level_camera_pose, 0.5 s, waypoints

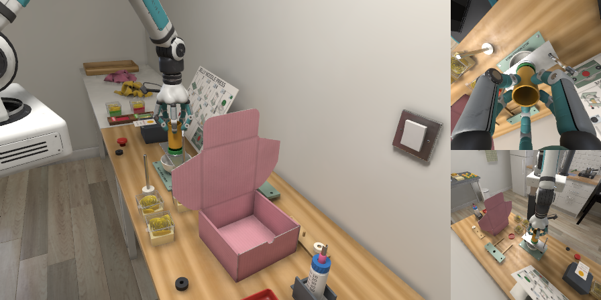R -158 420 975, 0 100 -1, 90 0 44, 41, tips 0 -28 146, 27 -9 146, 17 23 146, -17 23 146, -27 -9 146. Base. Camera 606, 1 46 89, 100 -3 0
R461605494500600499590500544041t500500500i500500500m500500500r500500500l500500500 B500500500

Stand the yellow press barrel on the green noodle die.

R461611493500600500590500543027t500509496i487505494m492488494r508488494l513505494
